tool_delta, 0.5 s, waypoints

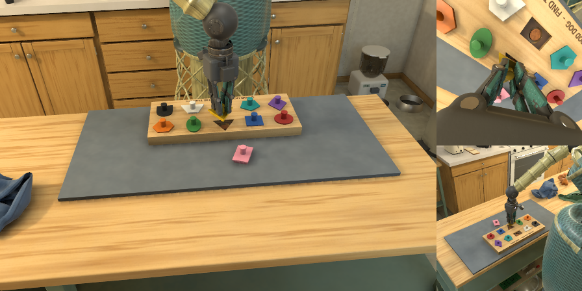R -5 541 908, -1 100 -1, 91 1 41, 14. Base. Camera 645, -1 60 80, 100 2 0

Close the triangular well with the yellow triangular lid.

R501506520499500503496 B500500500
